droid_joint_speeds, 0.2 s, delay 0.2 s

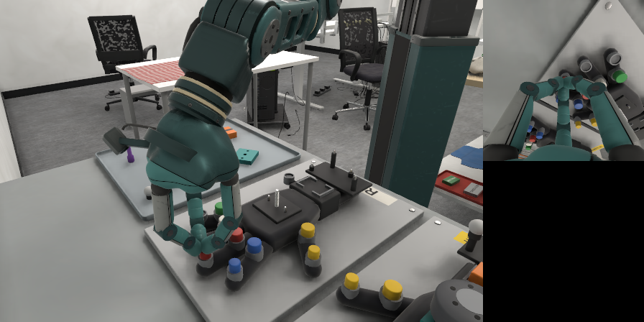R joints -71 47 43 -16 -52 -154, 302 557 68, 1 2 -100, -63 -77 -2, 0, tips 0 -7 153, 6 4 152, -7 4 152. Torso joints 717. Base. Camera 210 846 332, 12 -88 -47, -99 -12 -3

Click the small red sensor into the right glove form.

[0.00, -0.17, 0.67, 0.09, -0.46, -0.16, 1.00, 0.000, 0.000, 0.000, 0.005, 0.000, 0.000, 0.000, 0.000, 0.000, 0.002, 0.000, 0.000, 0.00]
